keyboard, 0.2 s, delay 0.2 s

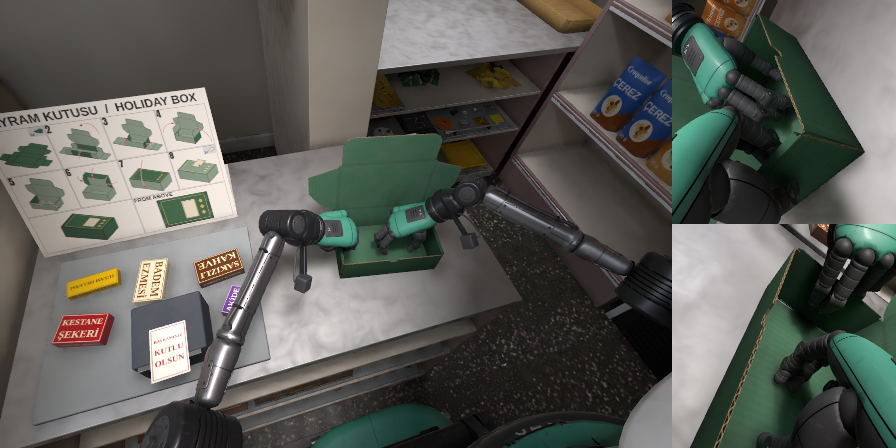R 183 679 421, -1 100 1, -100 0 -4, 46, tips 15 16 124, 23 77 125, 5 77 125, -10 40 66, -21 39 60. L 39 654 407, -1 94 35, -98 6 -18, 0, tips 15 -41 122, 23 -56 124, 7 -56 125, -10 -43 57, -22 -41 51. Base. Camera 696, 4 81 58, 100 -5 0

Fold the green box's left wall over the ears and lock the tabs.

R> f1 x15 thumb -1 0 1 index 1 0 1 L> f2 x1 index -1 1 0 ring 0 0 -1 little -1 0 -1
